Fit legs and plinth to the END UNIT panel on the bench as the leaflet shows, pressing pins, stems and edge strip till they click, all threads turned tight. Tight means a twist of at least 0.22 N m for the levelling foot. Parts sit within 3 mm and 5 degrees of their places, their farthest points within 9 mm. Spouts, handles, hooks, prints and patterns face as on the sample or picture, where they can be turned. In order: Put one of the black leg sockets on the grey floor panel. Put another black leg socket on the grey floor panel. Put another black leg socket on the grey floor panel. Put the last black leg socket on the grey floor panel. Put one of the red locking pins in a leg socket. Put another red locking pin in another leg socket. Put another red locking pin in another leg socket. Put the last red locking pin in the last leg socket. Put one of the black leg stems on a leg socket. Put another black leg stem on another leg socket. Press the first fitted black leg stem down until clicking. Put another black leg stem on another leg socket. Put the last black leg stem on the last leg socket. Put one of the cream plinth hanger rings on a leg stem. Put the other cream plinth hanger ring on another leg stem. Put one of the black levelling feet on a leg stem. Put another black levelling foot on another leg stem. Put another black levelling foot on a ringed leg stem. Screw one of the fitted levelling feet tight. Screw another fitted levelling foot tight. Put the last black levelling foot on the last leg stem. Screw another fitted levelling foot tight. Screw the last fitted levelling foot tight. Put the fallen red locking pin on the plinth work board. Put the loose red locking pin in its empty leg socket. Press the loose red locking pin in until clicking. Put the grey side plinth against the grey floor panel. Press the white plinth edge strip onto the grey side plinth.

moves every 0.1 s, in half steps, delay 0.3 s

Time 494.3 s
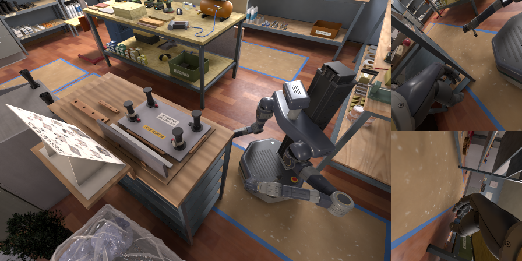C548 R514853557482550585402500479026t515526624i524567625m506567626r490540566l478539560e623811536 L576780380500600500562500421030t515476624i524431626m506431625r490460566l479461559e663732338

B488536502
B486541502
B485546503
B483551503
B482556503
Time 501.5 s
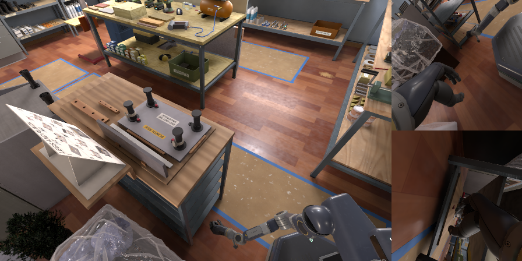C548 R520874359477550584404500474024t515519624i515573625m506544575r490540566l478539560e623811343 L591780185500600500566500425030t515476624i524431626m506431625r490460566l479461559e681732148

R500502500t500506499i500495499m500500499l501500500
Rt501512498i501490498m500500497r500500497l500500498
Rt500500501i499502500m500500501r500500501l500500501
Rt500497501m500500502r500500501l500500501
hold
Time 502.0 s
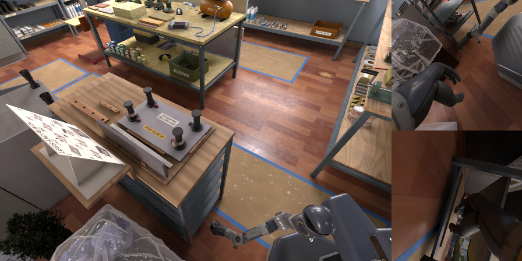C548 R520878358477550583404500474016t515524624i516567625m506543574r490540566l479539559e622811343 L591780185500600500566500425030t515476624i524431626m506431625r490460566l479461559e681732148

hold
hold
hold
B501499500
B507494500
B517485500
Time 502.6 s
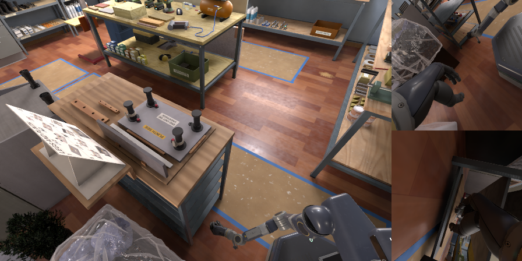C548 R520878358477550583404500474017t515525624i515569625m506544574r490540566l479539560e621811343 L591780185500600500566500425030t515476624i524431626m506431625r490460566l479461559e681732148

B529476500
B538469500
B543465500
B545464499
B543466499
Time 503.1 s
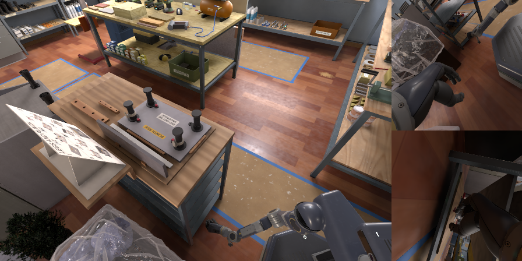C548 R509877363477550583404500474017t515525624i515569625m506544574r490540566l479539560e613811347 L581780190500600500566500425030t515476624i524431626m506431625r490460566l479461559e673733152

B538470500
B529476500
B518484500
B507494500
hold
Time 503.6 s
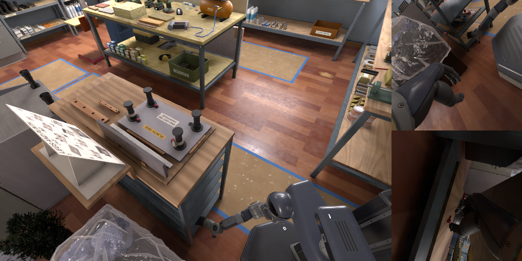C548 R482878376478550583404500474017t515525624i515569625m506544574r490540566l479539560e586811359 L554780203500600500566500424030t515476624i524431626m506431625r490460566l479461559e645732164

hold
hold
hold
hold
hold
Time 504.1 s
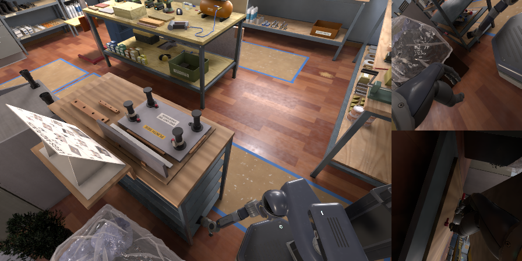C548 R479877378477550583404500474017t515525624i515569625m506544574r490540566l479539560e581811362 L550780204500600500566500425030t515476624i524431626m506431625r490460566l479461559e640732167

R498500506500504500500t500498500i500501500
R497500513500508500500
R493500520500514500500t500499500
R491502529500518500500
R490502531500520500500
R490500531500520500500
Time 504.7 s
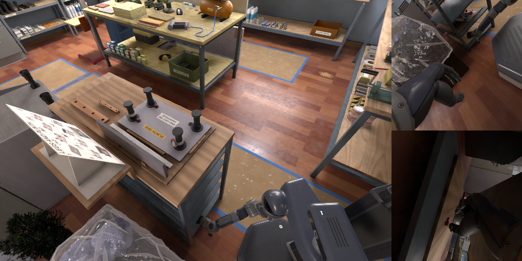C548 R479878379480550584403500477018t515524624i515570625m506544574r490540566l479539560e579811362 L550780205500600500566500424030t515476624i524431626m506431625r490460566l479461559e640732167

R490500531500520500500
R490500531502518501500
R491502526500516503500
R493500520499514502500
R496498515500510500500
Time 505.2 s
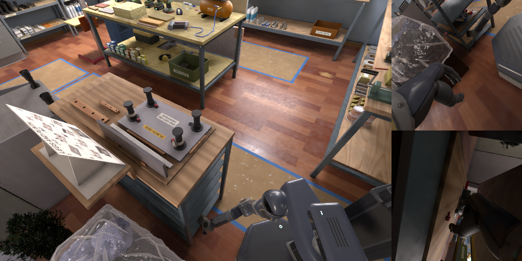C548 R477878388496550586400501495018t515523624i515570625m506544574r490540566l479539560e569809363 L550780205500600500566500424030t515476624i524431626m506431625r490460566l479461559e640732167

R498500509
R499500504500502500500
hold
R499498502
hold
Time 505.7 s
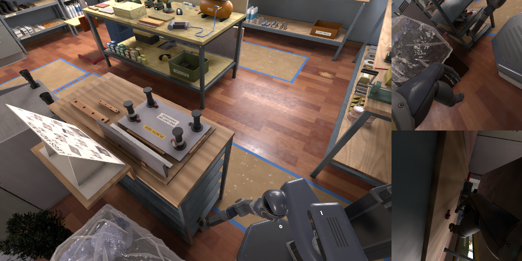C548 R475879393505550587400500506018t515523624i515570625m506544574r490540566l479539560e562807362 L550780205500600500566500424030t515476624i524431626m506431625r490460566l479461559e640732167

hold
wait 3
R503500500
hold
hold
hold
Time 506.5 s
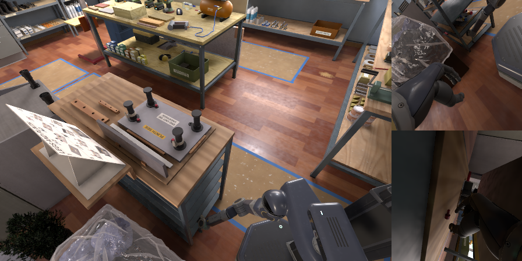C548 R475878393505550586400500506018t515523624i515570625m506544574r490540566l479539560e561807362 L550780205500600500566500424030t515476624i524431626m506431625r490460566l479461559e640732167

R500504497500504500500
R502510494497508500500
R504514495
R503516497500502500500
R501516498
R500512500
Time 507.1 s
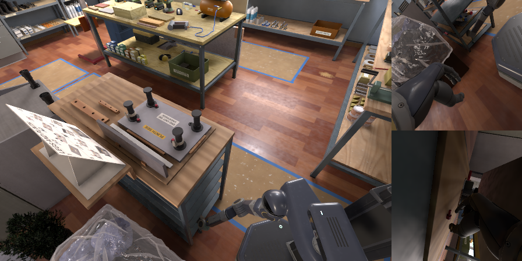C548 R476880392508551586400500509018t515523624i515570625m506544574r490540566l479539560e560807361 L550780205500600500566500424030t515476624i524431626m506431625r490460566l479461559e640732167

R499506502
hold
hold
Rt500504500i500497500
Rt500505500i500496500
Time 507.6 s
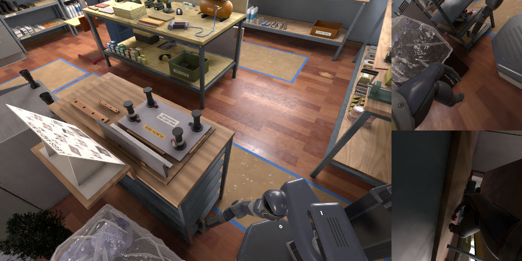C548 R476883392509550586401500510018t515523624i515570625m506544574r490540566l479539560e557806359 L550780205500600500566500424030t515476624i524431626m506431625r490460566l479461559e640732167

Rt500505500
Rt500504500i500496500
Rt500504500i500496500
Rt500504500i500496500
Rt499504500i500496500
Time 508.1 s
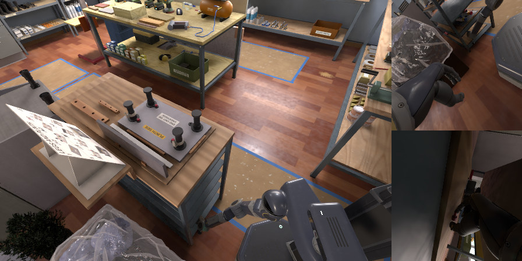C548 R476883392509551586401500510012t515528624i515566625m506543574r490540566l479539560e557806359 L550780205500600500566500424030t515476624i524431626m506431625r490460566l479461559e640732167

Rt499504500i500496500
Rt500504500i500498500
Rt501503499i501497499m500500499
Rt501505498i501494498m500500497r500500497l500500497
Rt501505498
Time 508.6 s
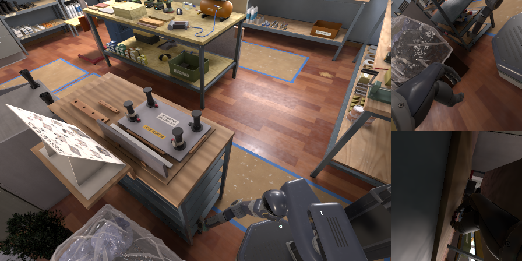C548 R476883392509551586401500510005t515533625i515562626m506543574r490540566l479539560e557806359 L550780205500600500566500424030t515476624i524431626m506431625r490460566l479461559e640732167

Rt501507498i501493498m500500497r500500497l501500497
Rm500500497r500500497l501501498
Rm500500497r500500497l501501498
Rm500500497r500500497l500500498
R500494500t501508498m500500497r500501498l500500498
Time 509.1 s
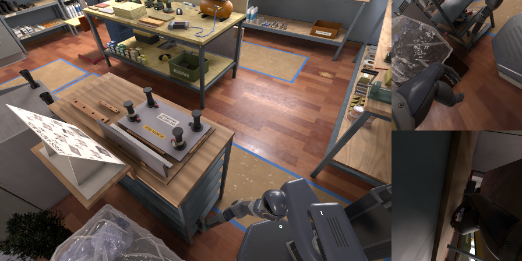C548 R476883392509551586401500510004t515534624i516560625m506544571r490540563l479539557e557806359 L550780205500600500566500424030t515476624i524431626m506431625r490460566l479461559e640732167

R501488498m500500497r500501498l500501498
R507488495m500500497
R512488492500498500500
R522490487500494500500m500501499r499501499l500500499
R527492483500492500500
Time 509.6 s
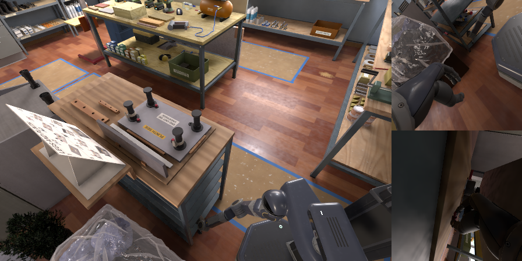C548 R476882392509551586401500510003t515534624i516561625m507544566r490541559l479541553e558807360 L550780205500600500566500424030t515476624i524431626m506431625r490460566l479461559e640732167

R528494482500492500500
R525494482502494501500
R525494482502494501500
R524494484500494500500
R517496488500496500500
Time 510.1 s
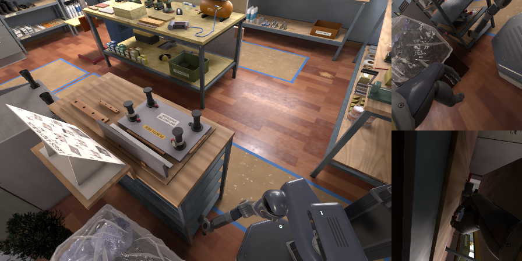C548 R482880388504551586400500505004t515534624i516561625m507545565r490542558l478541552e569810361 L550780205500600500566500424030t515476624i524431626m506431625r490460566l479461559e640732167

R512496492
R509498495501498498500e510500501
hold
hold
hold
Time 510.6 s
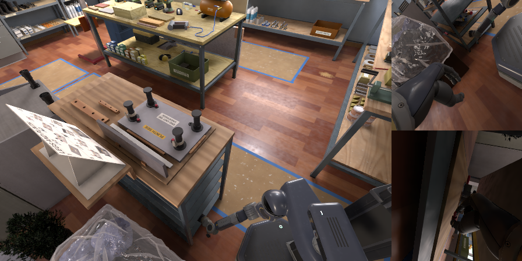C548 R487879384500550586400500501004t515534624i516561625m507545565r490542558l478541552e578813358 L550780205500600500566500424030t515476624i524431626m506431625r490460566l479461559e640732167

B499501500
B494507500
B485517500
B476528500
R501494498 B469537501
B465541501
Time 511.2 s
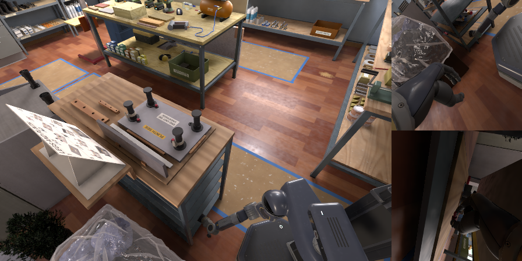C548 R488879383501550587400501500004t515534624i516561625m507545565r490542558l478541552e580812357 L551780204500600500566500424030t515476624i524431626m506431625r490460566l479461559e641732166

B465541500
Rt502507498 B468537500
B474530500
B483520500
hold
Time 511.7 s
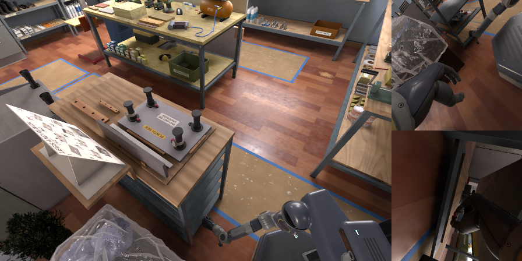C548 R509878368500550587400500500004t515534624i516561625m507545565r490542558l478541552e601812342 L572780189500600500566500425030t515476624i524431626m506431625r490460566l479461559e662732151

B496498500
B489491500
B479486500
B470482501
B463479501
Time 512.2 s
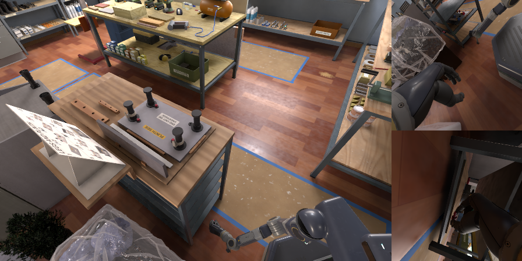C548 R519879362500550587400500500004t516534624i516560625m507545565r490542558l478541552e611812336 L582780182500600500566500425030t515476624i524431626m506431625r490460566l479461559e672732145

B456475500
B451471500
B447468500
B445467500
B443466500
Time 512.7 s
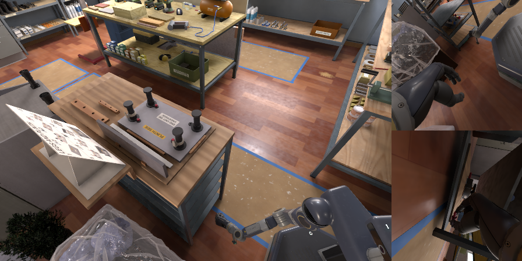C548 R533878376500550587400500500004t516534624i516560625m507545565r490542558l478541552e625812350 L597780196500600500566500425030t515476624i524431626m506431625r490460566l479461559e687732159

B443465500
B444466500
B446468501
B450470501
B455472500
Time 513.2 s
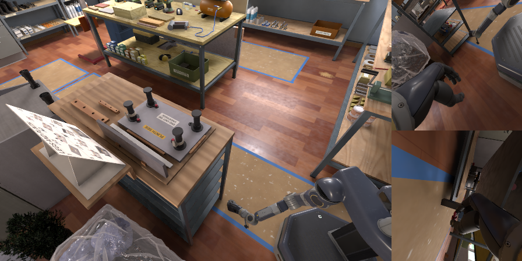C548 R559878401500550587400500500004t516534624i516560625m507545565r490542558l478541552e650812376 L622780222500600500566500425030t515476624i524431626m506431625r490460566l479461559e712732185

B461476500
B468481500
B475486500
B484490500
B492495500
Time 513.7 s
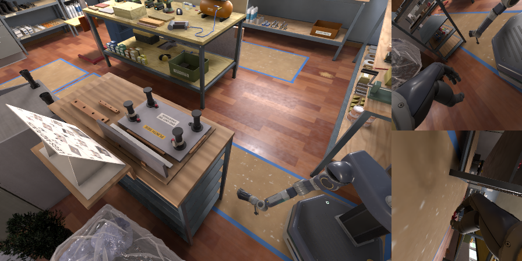C548 R580879423500550587400500500004t516534624i516560625m507545565r490542558l478541552e672812398 L644780244500600500566500425030t515476624i524431626m506431625r490460566l479461559e734732207

B499497500
B502493501
B504486501
B505478501
B506471501
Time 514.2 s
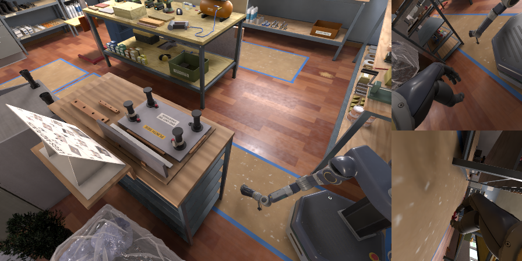C548 R587878430500550587400500500004t516534624i516560625m507545565r490542558l478541552e678812404 L650780251500600500566500425030t515476624i524431626m506431625r490460566l479461559e740732213

B507465502
B509460503
B510455503
B511450503
B512445503
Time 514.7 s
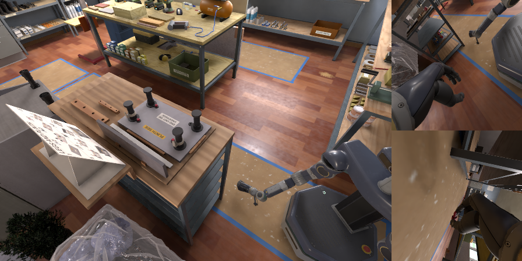C548 R580878441500550587400500499004t516534624i516560625m507545565r490542558l478541552e672812416 L645780262500600500566500425030t515476624i524431626m506431625r490460566l479461559e735732225

B513441503
B514438503
B515436504
B515433504
B516431504
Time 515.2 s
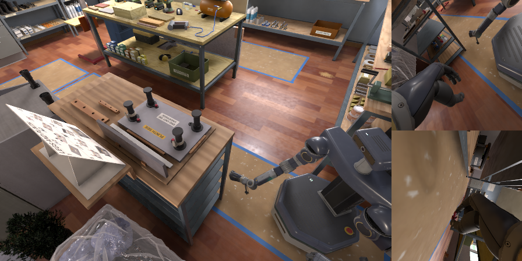C548 R565878465499550587400500498004t516534624i516560625m507545565r490542558l478541552e658812441 L632780287500600500567500426030t515476624i524431626m506431625r490460566l479461559e723732252

B516431504
B516431504
B515431504
B515432504
B515434504
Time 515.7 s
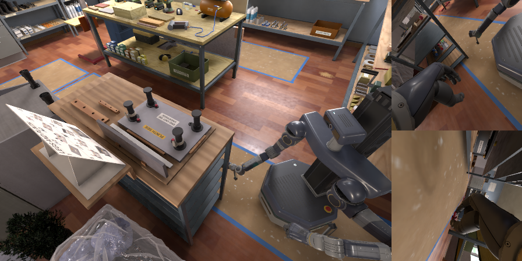C548 R546879497497550587400500497004t516534624i516560625m507545565r490542558l478541552e638812474 L615780320500600500568500427030t515476624i524431626m506431625r490460566l479461559e707732286

B514437504
B513441504
B513444503
B512448503
B511453503
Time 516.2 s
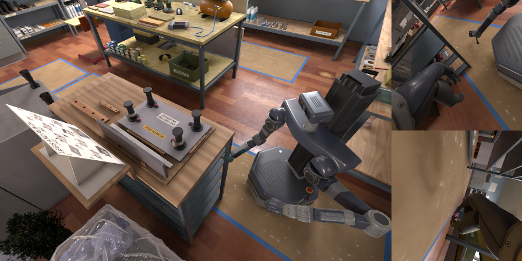C548 R526879528496550586400500495004t516534624i516560625m507545565r490542558l478541552e619812507 L598780352500600500569500428030t515476624i524431626m506431625r490460566l479461559e690732319

B509458503
B508464502
B507470501
B505477501
B503483501
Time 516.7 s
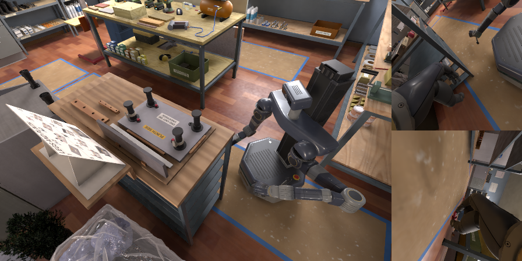C548 R511879551495550586400500494004t516534624i516560625m507545565r490542558l478541552e604812531 L585780376500600500570500429030t515476624i524431626m506431625r490460566l479461559e677732344

B502490501
hold
hold
hold
hold
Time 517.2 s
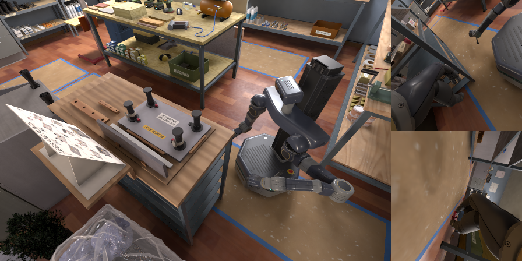C548 R505879561495550586400500494004t516534624i516560625m507545565r490542558l478541552e598812541 L580780386500600500571500429030t515476624i524431626m506431625r490460566l479461559e672732355

hold
R500496500 L502496501
R500486500e500486500 L502486501e500486500
R500472500e497470500 L500472500e498472499
R500460500e500460500 L500460500e498460499
R502452501e506460499 L502452501e500456500
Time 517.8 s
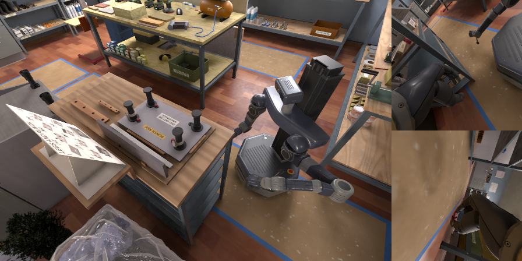C548 R505878561494550586400500494004t516534624i516560625m507545565r490542558l478541552e598812541 L580780386500600500571500429030t515476624i524431626m506431625r490460566l479461559e672732355

R502450501t500508498e507460498 L502448501e500456500
R500452500e504460498 L500450500e498458499
R501456498e501460498 L500456500e498460499
R501460498e500460500 L502460501e500460500
R500462500e497460500 L502462501e500460500
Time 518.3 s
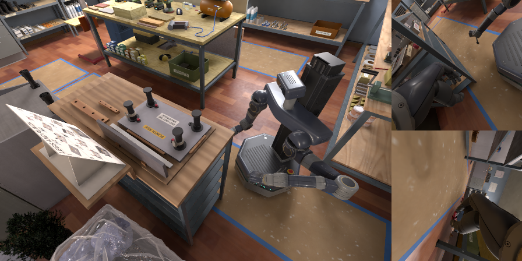C548 R505867561494550586400500493004t516534624i516561625m507545565r490542558l478541552e599803541 L580769386500600500571500429030t515476624i524431626m506431625r490460566l479461559e672722355

R500460500e499460502 L502460501e500460500
R500460500e500460500 L502460501e500460500
R502462501e497460500 L502460501e500462500
R500460500e499460502 L500460500e498460499
R500460500e500460500 L500460500e498462499
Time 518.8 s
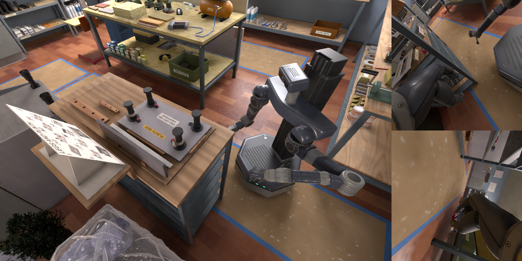C548 R505856561494550586400500493004t515534624i516561625m507545565r490542558l478541552e599792541 L580757386500600500571500429030t515476624i524431626m506431625r490460566l479461559e672711355

R500462500e498460499 L502462501e500462500
R500468500e493458502 L502468501e500462500
R502480501e491466505 L502478501e500472500
R502492501e495484503
hold
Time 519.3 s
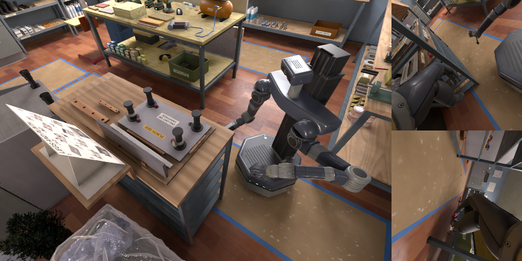C548 R505845561494550586400500493004t515534624i516561625m507545565r490542558l478541552e599780541 L580747386500600500571500429030t515476624i524431626m506431625r490460566l479461559e672700355

hold
hold
hold
hold
R499494504500502500500
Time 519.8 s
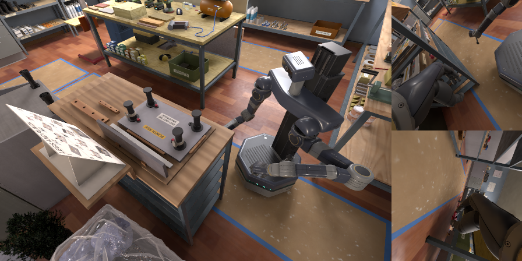C548 R505842561494550586400500493004t515534624i516561625m507545565r490542558l478541552e598776541 L580744386500600500571500429030t515476624i524431626m506431625r490460566l479461559e672696355

R494486510500504500500
R488476521500508500500e486494514
R484464531500514500500e476490522
R479450540499518502500e471486528
R476434548499522502500e465480536
R474418553498524499500e456472544
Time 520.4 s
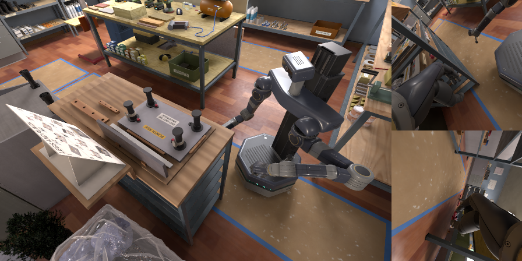C548 R503839564499550587400500498004t515534624i516561625m507545565r490542558l478541552e596776543 L580744386500600500571500429030t515476624i524431626m506431625r490460566l479461559e672696355

R474406556498526499500e452464551
R478394555499526502500e450454557
R483384546499522502500e453446562
R486374533497514500500e460438566
R489368517497502500500e471432569
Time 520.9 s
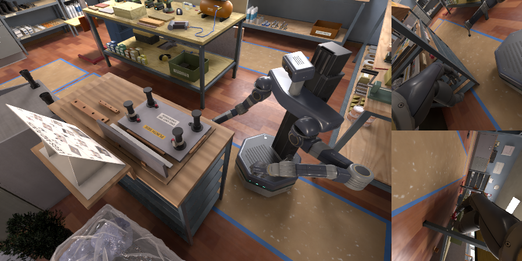C548 R497817578517551584402500520004t515534624i516561625m507545565r490542558l478541552e586769554 L580744386500600500571500429030t515476624i524431626m506431625r490460566l479461559e672696355

R490368502497490500500e482428568
R491376489498478499500e494430563
R493384481500468500500e505432556
R496390473499464502500t502508498e513436550
R498398467497462500500e517440543
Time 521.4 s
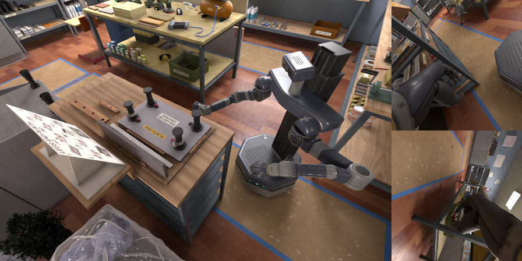C548 R493783583519553583402500522004t515534624i516561625m507545565r490542558l478541552e577752572 L580744386500600500571500429030t515476624i524431626m506431625r490460566l479461559e672696355

R502408463498462499500e519448537
R508420462500464500500e520452532
R512434463499466502500e524460525
R513448466497472500500e522466521
R512462473498478499500e516470516
